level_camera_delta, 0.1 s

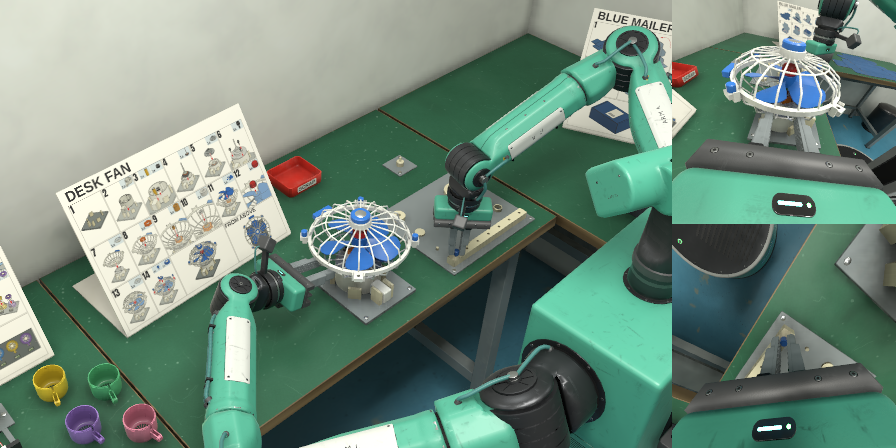R 264 1123 1224, 0 100 -1, -100 0 5, 10. L -12 1066 1102, 72 26 65, 67 1 -74, 31. Base. Camera 1168, 1 65 76, 100 -1 0

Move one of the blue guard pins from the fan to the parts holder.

R500504500500500500490 L500500500499500500470 B500500500
